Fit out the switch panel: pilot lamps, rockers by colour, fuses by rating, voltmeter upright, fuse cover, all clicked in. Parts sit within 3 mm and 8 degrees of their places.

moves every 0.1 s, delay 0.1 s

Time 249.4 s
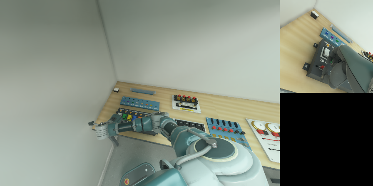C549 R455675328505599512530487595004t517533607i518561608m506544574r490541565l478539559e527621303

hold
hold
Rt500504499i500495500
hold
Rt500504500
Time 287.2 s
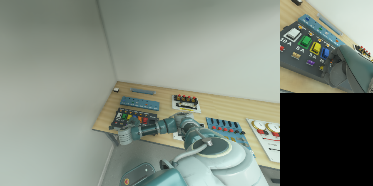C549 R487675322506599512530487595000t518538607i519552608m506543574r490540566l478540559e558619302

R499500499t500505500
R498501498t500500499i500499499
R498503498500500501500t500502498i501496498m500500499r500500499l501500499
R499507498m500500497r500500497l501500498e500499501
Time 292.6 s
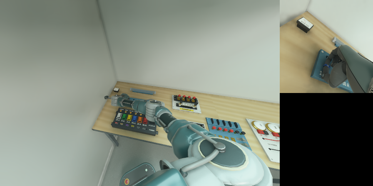C549 R463685384505599511530488595000t517537607i519553609m506544574r490540566l479539560e519609313

Rt503521485i505481484m500500497
Rt503523484i505479483m500500497r500500497l501501497
R500493498m500500497r500500497
R500486498m500500497r500500497l500500498
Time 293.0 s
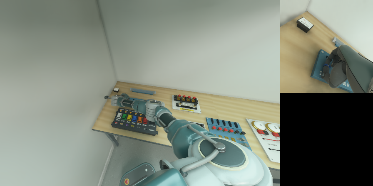C549 R463685384505599511530488595000t518538606i519553608m506544571r490540563l479539556e519609313

R502478494m500500497r500500497l500500498
R506474489
R512477476i505478482m500500497r500500497l500501498e531499505
R518484464e537503501
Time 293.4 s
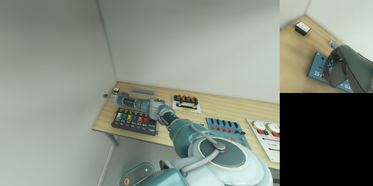C549 R464677382505599511530488595000t518538606i519553608m507544567r491540560l479540554e525608315

R524493454m500500497r499501498l500501498e540507496
R526498449e539509491
R527501447e536509489
R526501448500501500500m500501499r500502499l500501499e533508487
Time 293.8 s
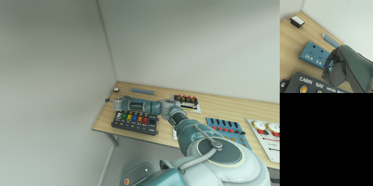C549 R473672366505599512530487594000t518538606i519553608m507544564r490540557l479541552e541610314

R527502448e531507486
R527501448e530506486
R527501447e528505485
R526501448e525505485
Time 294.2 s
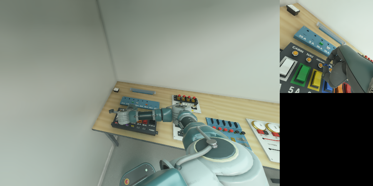C549 R484672345505599513531486594000t518538606i519553608m507545563r490542556l478542551e555613309

R525503451500501499500e522505484
R522505456e519505485
R516508468e513504488
R509512480
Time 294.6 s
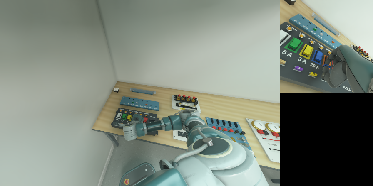C549 R495673323505599513531486594000t518538606i519553608m507545563r490542556l478542551e566615301

R504509491
hold
hold
hold
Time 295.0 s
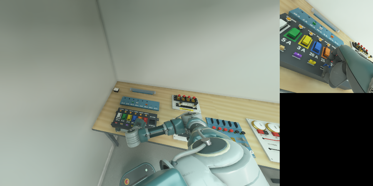C549 R497676320506599513531486594000t518538606i519553608m507545563r490542556l478542551e566616300

R500501498
R501504499500499499500
R501505499
R500505499
R499506499
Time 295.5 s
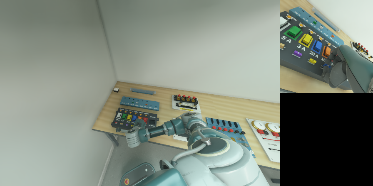C549 R498678320507599513530486594000t517538606i519552609m507545563r490542556l478542551e566616300

R500506500
R501507500
R502506500t505522486i505479482r500501499
R500507500
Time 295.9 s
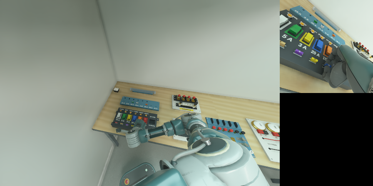C549 R498680321506599513530486594000t516539604i519551607m507545563r490542556l478542551e566617300

R498508501
R500508501
R503508501
R501508501
